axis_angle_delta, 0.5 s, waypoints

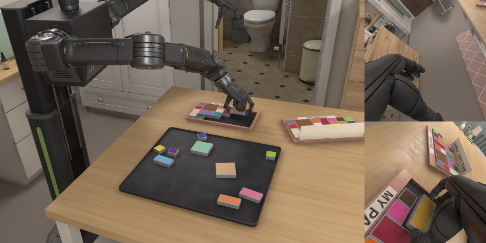R 615 31 878, 0 0 -100, 98 -18 0, 34, tips 13 7 95, 13 70 94, 5 38 53, -9 35 47, -18 35 43. L 539 359 1091, 0 0 -100, -98 -20 0, 81, tips 13 10 103, 18 -89 104, 3 -90 105, -11 -90 102, -24 -88 86. Base. Camera 704 -1089 1496, -22 83 -50, 97 23 -5

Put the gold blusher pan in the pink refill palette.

right position: -0.2 0.5 -0.8; rotation: 0.63 -0.78 -0.01 0.1; gripper: 1.9; thumb: 0.0 0.6 0.0; index: 0.1 -0.6 -0.1; middle: 0.0 0.0 0.0; ring: 0.0 0.1 -0.1; little: 0.0 0.0 0.0
left position: 0.0 0.0 0.0
base: 0.0 0.0 0.0
